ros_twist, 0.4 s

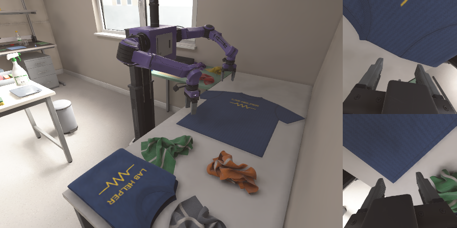R 496 -290 894, 0 1 -100, 77 -64 0, 71. L 517 301 893, -1 0 -100, -81 -58 0, 73. Base. Camera 908 -1155 1416, -46 73 -50, 85 53 0

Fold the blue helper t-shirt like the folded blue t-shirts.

right_twist: {linear: {x: 0.031, y: -0.005, z: -0.059}, angular: {x: 0.00, y: 0.01, z: 0.56}}
right_gripper: {position: 0.068}
left_twist: {linear: {x: 0.044, y: 0.014, z: -0.060}, angular: {x: 0.00, y: -0.01, z: -0.61}}
left_gripper: {position: 0.068}
cmd_vel: {linear: {x: 0.000, y: 0.000}, angular: {z: 0.000}}
